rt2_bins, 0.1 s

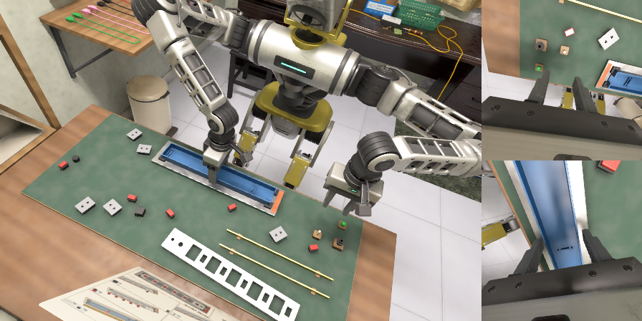R 366 -75 47, 0 0 -100, 100 7 0, 68. L 364 256 143, 0 0 -100, 7 -100 0, 40. Base. Camera 809 156 728, -59 -22 -78, -47 87 11

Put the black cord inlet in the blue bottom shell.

0 132 126 135 128 128 129 97 129 134 125 128 128 128 162 128 128 128
